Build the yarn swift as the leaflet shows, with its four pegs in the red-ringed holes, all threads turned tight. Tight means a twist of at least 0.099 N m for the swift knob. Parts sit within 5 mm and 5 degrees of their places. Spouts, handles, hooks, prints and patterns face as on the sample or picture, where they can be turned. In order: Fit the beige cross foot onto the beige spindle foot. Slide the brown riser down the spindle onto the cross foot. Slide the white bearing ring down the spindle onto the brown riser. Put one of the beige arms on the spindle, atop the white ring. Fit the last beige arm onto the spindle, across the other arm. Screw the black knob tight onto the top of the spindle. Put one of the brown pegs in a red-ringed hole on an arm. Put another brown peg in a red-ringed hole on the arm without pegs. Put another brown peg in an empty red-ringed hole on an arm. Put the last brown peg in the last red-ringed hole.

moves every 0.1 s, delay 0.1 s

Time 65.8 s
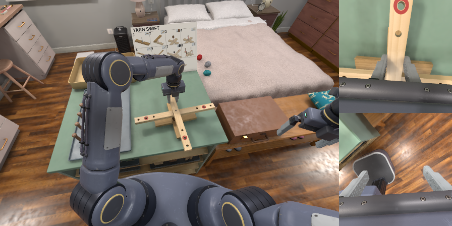C555 R609608300500600500593500463110e582533228 L503647374500600500597500523031e461553319

L499504499
L499504499
L499499499
hold
hold
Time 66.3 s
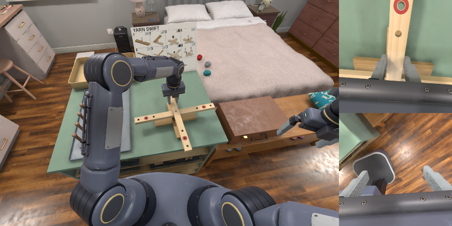C555 R609609300500600500593500463110e582533228 L503649374500600500597500523031e461553319

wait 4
L499498499
L499497500
L499498500
L499501499
L499503499
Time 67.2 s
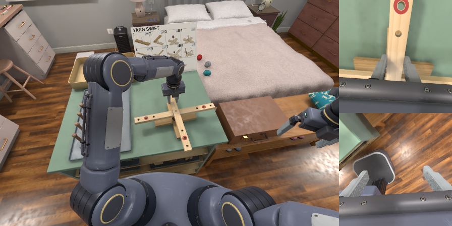C555 R609608300500600500593500463110e582533228 L503648374500600500597500523031e461553319

L499504499
L499503499
L499503499
L499502499
hold
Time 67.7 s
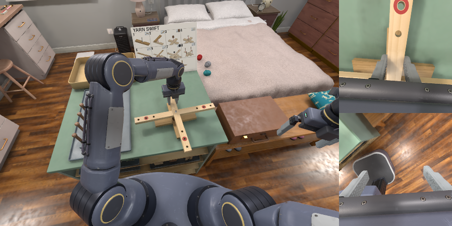C555 R609608300500600500593500463110e582533228 L503651374500600500597500523031e461554320

hold
L499499499500500500515
hold
hold
hold
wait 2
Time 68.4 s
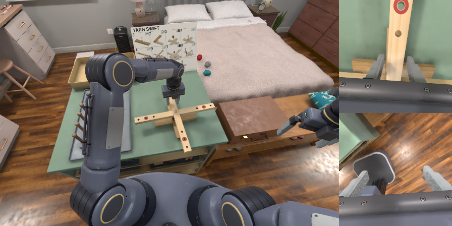C555 R609608300500600500593500463110e582533228 L503651374500600500597500523046e461554320

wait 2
L499493499
L497486498
L488480493501497500500
L476480486501493500506
L464485480502490500500
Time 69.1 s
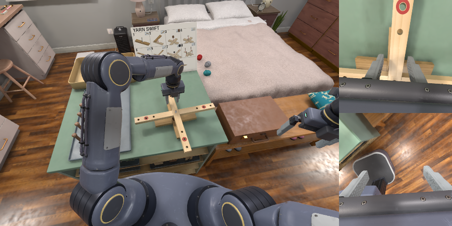C555 R609609300500600500593500463110e582533228 L500645372499600501597501526046e457548315

L455494476502488501500
L452499474502487501500
L452500473502486501500
L452500473502486501500
L452500473502487502500
